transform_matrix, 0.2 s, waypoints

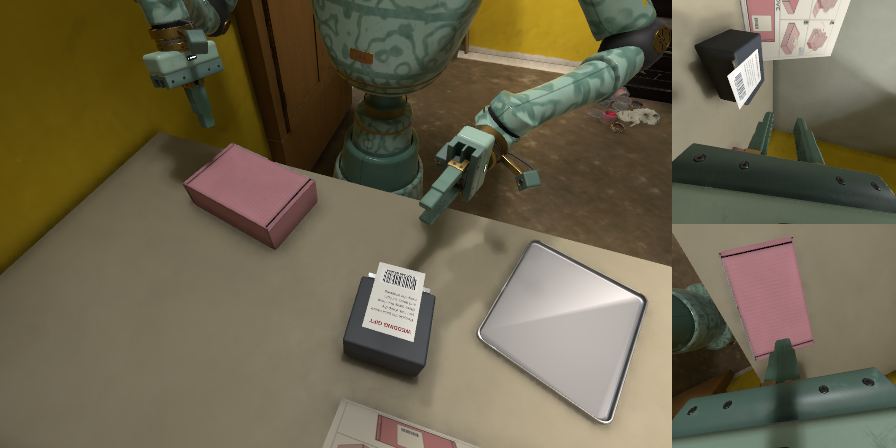R 492 -130 191, 17 20 -96, 98 -2 17, 0. L 461 301 177, 97 -17 -20, 18 -10 98, 30. Base. Camera 775 358 546, -48 -35 -81, -55 84 -3
right matrix: -0.021 0.985 0.172 0.492 0.979 -0.015 0.205 -0.130 0.204 0.172 -0.964 0.191; gripper: 0.000
left matrix: 0.189 0.181 0.965 0.461 0.980 -0.105 -0.172 0.301 0.070 0.978 -0.197 0.177; gripper: 0.030
base: 0.000 0.000 0.000

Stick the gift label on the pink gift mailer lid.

right matrix: -0.021 0.985 0.172 0.492 0.979 -0.015 0.204 -0.130 0.204 0.172 -0.964 0.191
left matrix: 0.164 0.208 0.964 0.460 0.986 -0.051 -0.157 0.305 0.016 0.977 -0.213 0.175
